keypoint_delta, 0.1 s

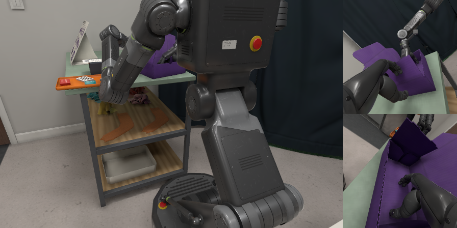R -10 312 1243, -1 100 0, -97 -1 -26, 77, tips 15 1 124, 24 92 125, 6 93 125, -10 40 66, -21 39 59. L -152 215 1118, 29 87 39, -52 48 -71, 52, tips 15 -13 124, 24 -79 125, 6 -81 125, -10 -40 66, -21 -39 60. Base. Camera 1148, 1 44 90, 100 -2 0

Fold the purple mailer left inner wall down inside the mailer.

R501513499498500498506501501t499504501i500500500m499505501r500500500l500500500 L514507511497501498501497505t500500500i501497500m500500500r500500500l500500500 B500500500
